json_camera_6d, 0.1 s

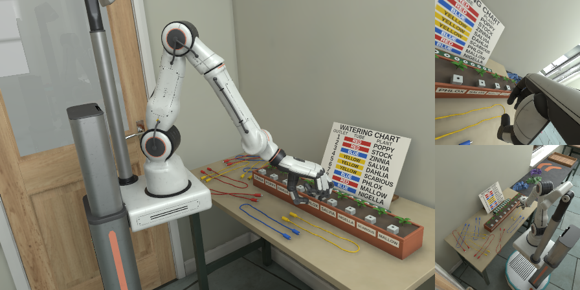R 330 198 1241, 27 95 14, 95 -24 -21, 15, tips 24 41 155, 24 92 157, 9 62 106, -14 57 94, -30 56 84. Base. Camera 1558, -10 -94 -33
{"arm": {"position": [0.330, 0.198, 1.241], "rotation": [0.166, -0.187, 0.968, 0.948, -0.239, -0.209], "gripper": 0.015, "thumb": [0.024, 0.041, 0.155], "index": [0.024, 0.092, 0.157], "middle": [0.009, 0.062, 0.106], "ring": [-0.014, 0.057, 0.094], "little": [-0.030, 0.056, 0.084]}, "base": [0.000, 0.000, 0.000]}

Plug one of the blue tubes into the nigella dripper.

{"arm": {"position": [0.321, 0.199, 1.245], "rotation": [0.311, -0.215, 0.926, 0.923, -0.163, -0.348], "gripper": 0.015, "thumb": [0.024, 0.040, 0.155], "index": [0.024, 0.092, 0.157], "middle": [0.009, 0.062, 0.106], "ring": [-0.014, 0.057, 0.093], "little": [-0.030, 0.056, 0.084]}, "base": [0.000, 0.000, 0.000]}
